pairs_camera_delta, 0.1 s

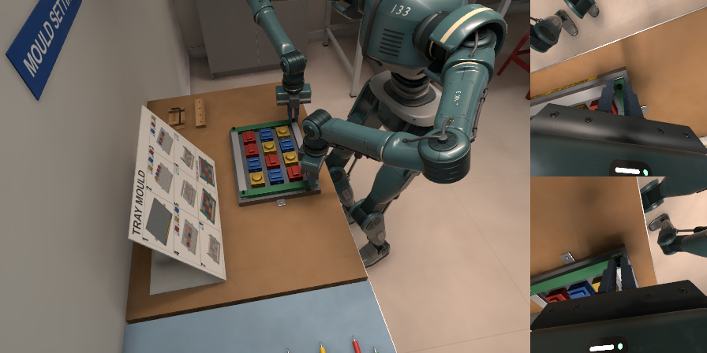R 97 -203 1193, 6 65 76, 100 -7 -2, 9. L 142 7 1011, 6 65 76, -38 72 -58, 18. Base. Camera 832, -6 -65 -76

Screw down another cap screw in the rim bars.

R: position x=+0 y=+0 z=+0 rotation rx=+0.0 ry=+0.0 rz=+0.1 grip=-9 | L: position x=+0 y=+1 z=+0 rotation rx=+0.0 ry=+0.0 rz=-0.2 grip=+4 | base forward=+0 left=+0 turn_left=+0.0
